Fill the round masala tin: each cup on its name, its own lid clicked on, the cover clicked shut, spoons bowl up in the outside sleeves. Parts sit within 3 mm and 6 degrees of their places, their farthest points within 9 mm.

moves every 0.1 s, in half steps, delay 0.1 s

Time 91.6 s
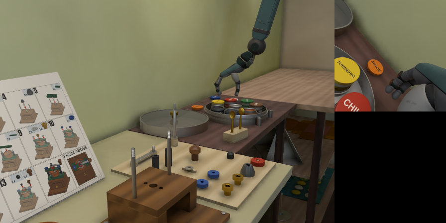C515 R565577624500600500410500543061t515509624i524585625m506584625e621442601

R495528591500516500500
R497532579502512501500
R498532555502508501500
R500528531
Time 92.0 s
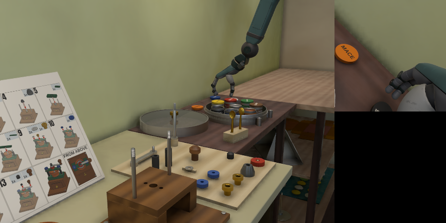C515 R563583642500600499415501553061t515509624i524585625m506584625e622451610

R500516513
hold
hold
hold
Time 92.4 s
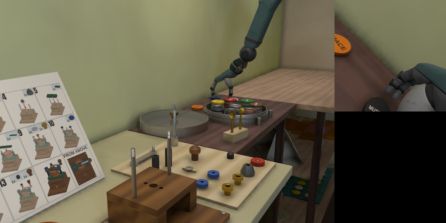C515 R563587646500600500416500554061t515509624i524585625m506584625e622455612

R503510499
R503522499
R502526501
R500522500
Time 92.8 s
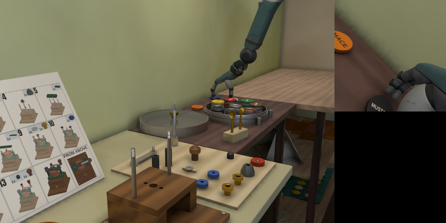C515 R563590646500600500416500554061t515509624i524585625m506584625e622457612

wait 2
R500500500
hold
Rt500506500i500495500m500495500
hold
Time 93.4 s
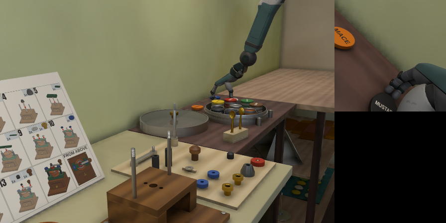C515 R563592646500600500416500554061t515509624i524585625m506584625e621460613

R500502500i500495500
Rt500504500i500495500m500495500
Rt500504500i500495500
Rt500499500i500499500m500495500
